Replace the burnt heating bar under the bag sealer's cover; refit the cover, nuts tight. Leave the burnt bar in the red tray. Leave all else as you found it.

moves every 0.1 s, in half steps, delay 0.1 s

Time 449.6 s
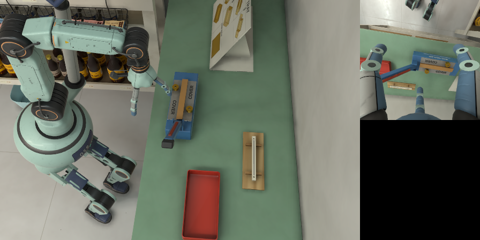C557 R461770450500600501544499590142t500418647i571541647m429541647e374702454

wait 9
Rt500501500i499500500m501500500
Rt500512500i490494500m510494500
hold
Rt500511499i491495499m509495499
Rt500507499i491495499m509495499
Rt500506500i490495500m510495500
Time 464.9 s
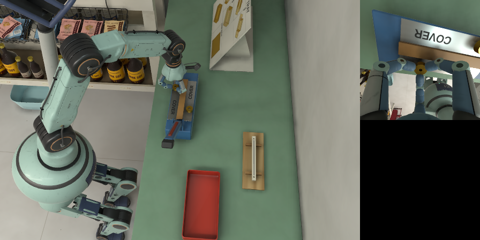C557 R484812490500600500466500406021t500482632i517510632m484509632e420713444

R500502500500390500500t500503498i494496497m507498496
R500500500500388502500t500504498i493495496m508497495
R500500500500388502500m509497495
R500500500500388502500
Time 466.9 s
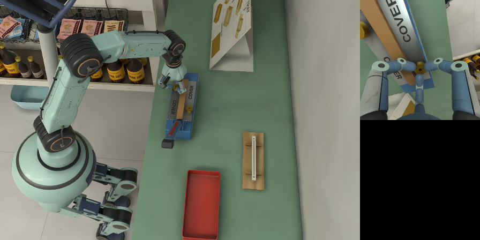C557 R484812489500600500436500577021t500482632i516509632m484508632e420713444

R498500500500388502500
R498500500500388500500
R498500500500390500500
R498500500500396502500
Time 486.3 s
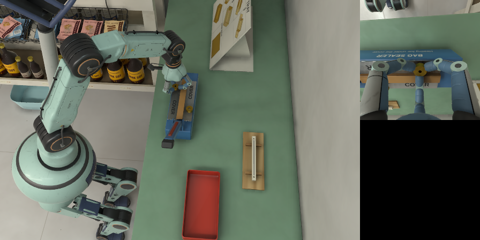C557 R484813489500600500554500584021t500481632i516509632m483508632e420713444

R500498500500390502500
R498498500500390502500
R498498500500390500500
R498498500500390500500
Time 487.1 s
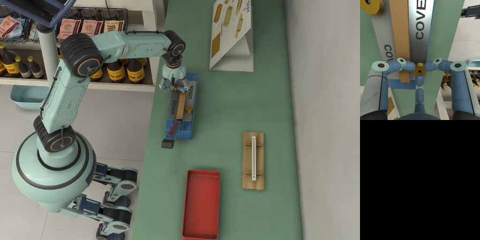C557 R484813489500600500412500547021t500481632i516509632m484508632e420713444

R500500500500390500500
R498498500500398500500
R500496500500434500500
R500494500
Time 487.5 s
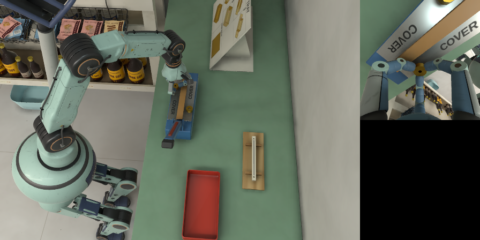C557 R484812489500600500405500468021t500481632i516509632m484508632e420713444

Rt500504498i493496496m508498496
Rt500503499i495497497m507499497
hold
Rt500503498i494497496
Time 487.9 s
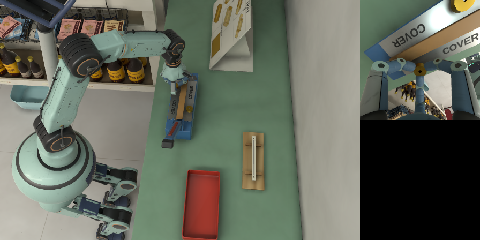C557 R484812489500600500409500459021t500481632i516509632m484509632e420713444

Rm506498497
R500492500500504500500
R500484500500506500500
R500476502
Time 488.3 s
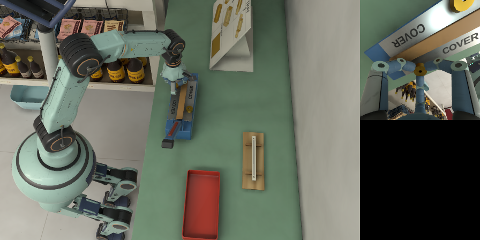C557 R484811489500600500408500460021t500481632i517509632m484509632e420713444

R503472510500504500500
R505468535500516500500
R510472562500534500500
R513488581500560500500
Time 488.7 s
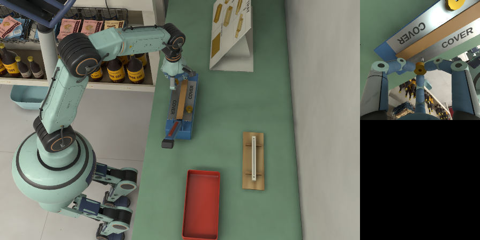C557 R484805493500600500406500466021t500481632i517509632m485509632e419713445

R516508591500584500500i493498496m505497496
R515522595500596500500t500504498i492497496m506496496
R514532591500598498500t500505497i491497495m507495495
R513542585500596498500i491496495m508495495
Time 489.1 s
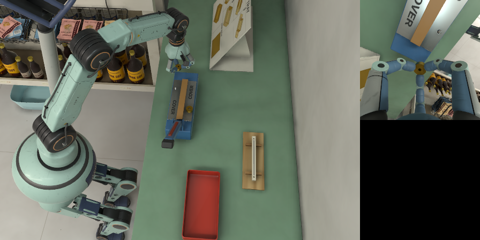C557 R487806512500600499402500522021t500481632i516509632m484509632e426720456

R511552580502596498500
R509562578502596498500
R509566570502590498500
R506562557502566498500
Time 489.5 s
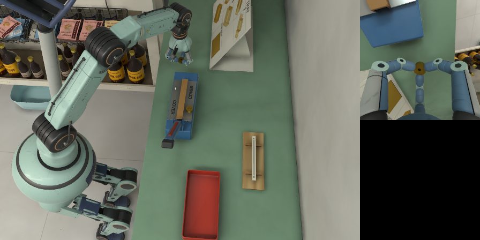C557 R490816529499600499441500581021t500481632i515509632m484508632e433731469

R504552541500538498500
R503540525500518500500
R501528510502506500500t500503498i495498497m506497497
R500520500
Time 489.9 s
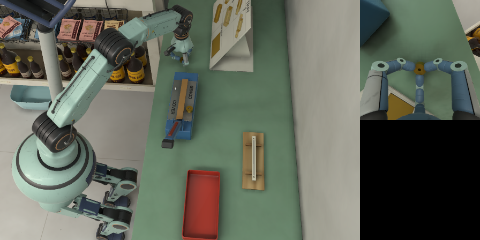C557 R491828539499600499472501596021t500481632i515509632m484508632e436741477

R500516498
R500516498t500504498i494497497m507497496
Ri493496496m508496495
Rt500504500i492494496m509495495
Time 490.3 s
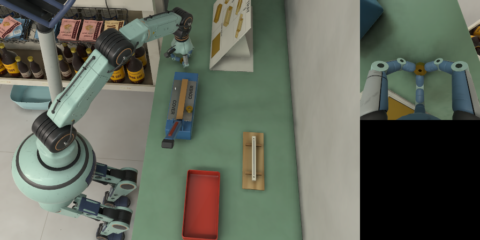C557 R491830539500600500472500596021t500482630i516510632m484509632e437741477

Rm509495495
Rt500503500i494496497m507496496
Rt500501500i498499499m502499499
Rt500499500i501501500m499500500
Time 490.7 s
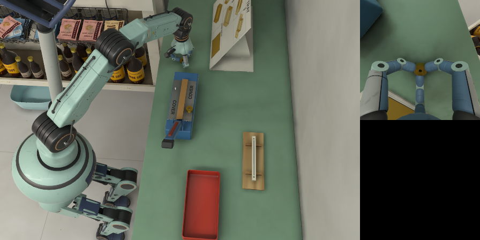C557 R491830539500600500472500596021t500482630i516510631m484509632e437741477

Rt500496500i503502500m497502500
R500504498
R500490500
R500476500500502500500i502500500m498501500
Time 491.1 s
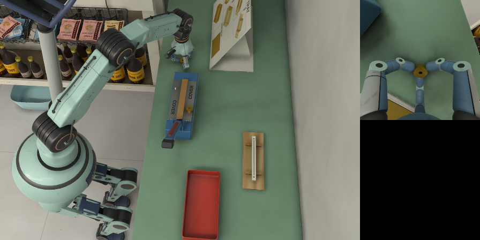C557 R491832539500600500472500596027t500479630i518512631m482510632e437742478

R501458494500508500500t500498502i502500501m498501501
R502446486500520500500
R502440468500550498500
R503440452500582500500t500499501m499501500
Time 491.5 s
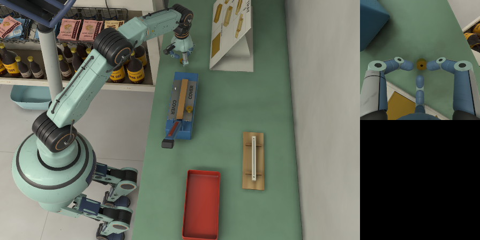C557 R491824538500600500479500598031t500477632i520512632m480511632e435738476

R503448446500602500500
R505462448500608500500i501500500
R505470448498610500500
R505474446498608500500
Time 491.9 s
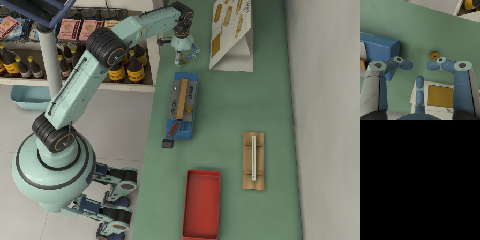C557 R492813527500600501548499588032t500476633i520512632m479512633e432730467

R506474444500610500500
R504478444500612500500
R504482442500612500500
R504484442500608498500
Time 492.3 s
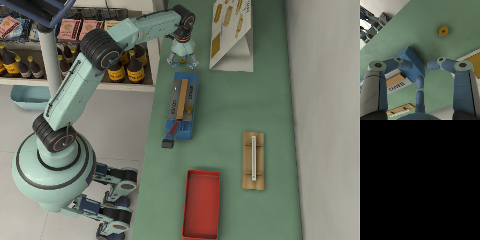C557 R493807515500600500597500524033t500476633i521512632m479512633e430724459

R504484442500610498500
R506488442500610500500
R506492442500610500500
R506494440498608500500
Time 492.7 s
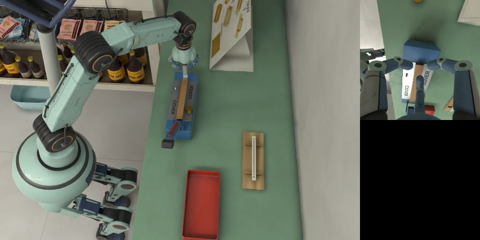C557 R494804502500600501584500445033t500476633i521512632m479512633e427719452

R505496438498608500500
R504498440500608500500
R506500440500608498500
R506504440498608498500
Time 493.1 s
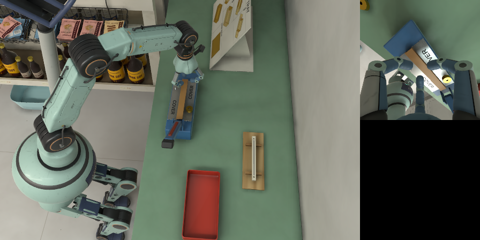C557 R495803489500600500517500401033t500476633i521512632m479512633e425716446

R507506438498612500500
R505508438500606500500
R507510432500590500500
R508512428498570500500
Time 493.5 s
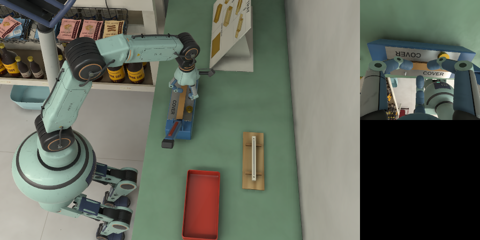C557 R496804476500600500439500421033t500476633i521512632m479512633e423714440

R506510442498544500500
R503506464500520498500
R502504484
hold
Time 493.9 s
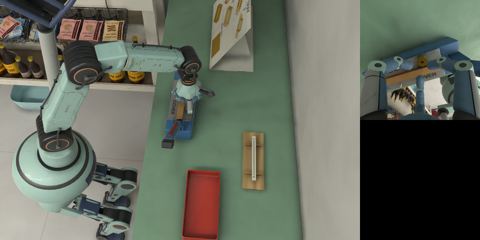C557 R498806464500600501415500447033t500476633i521512632m479512633e422713437

R500500500
hold
hold
hold
R502506500500492502500
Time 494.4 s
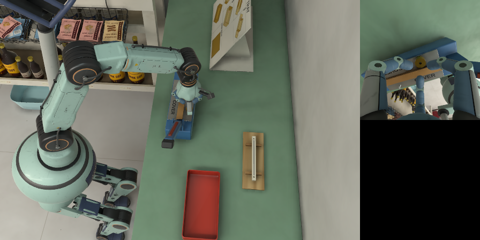C557 R498807463500600500415500447033t500476633i521512632m479512633e421713436

R502514500500486502500
R500522500500484500500
R500524500500486500500
R500520500500492500500
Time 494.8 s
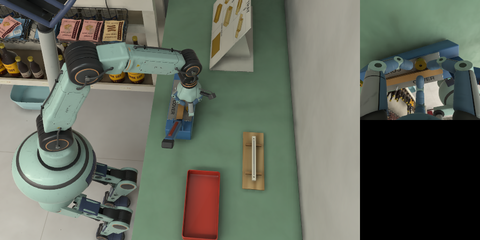C557 R498809463500600500420500441033t500476633i521512632m479512633e423714437

R500516500
hold
R500502500
hold
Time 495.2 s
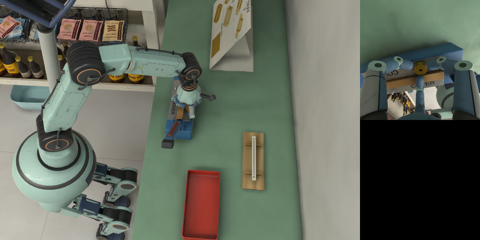C557 R498813463500600500422500438033t500476633i521512632m479512633e424714437

hold
Rt500505500i496498500m504497500
R500500498500498500500
Rt500505500i496498500m504498500
R500498500500496500500t500503500i496498500m505498500
R500498502500488500500t500498500i496498500m504498500
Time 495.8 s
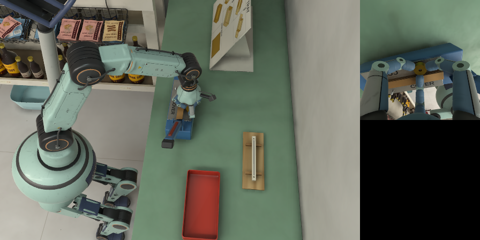C557 R498813463500600500422500437024t500480633i518510632m482510633e424714437

R500500500500472500500t500499500i499500500m501500500
R500500500500440500500t500502498i496498497m504498497
R500500500500410500500t500506496i492495494m508496494
R502500500500396500500t500508495i490493492m511494492
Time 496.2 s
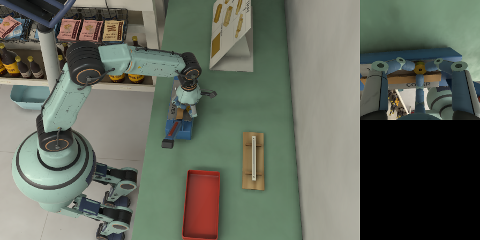C557 R498813463500600500434500425023t500479633i516510633m483509633e424714437

R502500500500392502500t500505497i491493493m510496493
R502500500500392502500t500506497i490493493m511495493
R502500500500390500500
R502500500502392500500
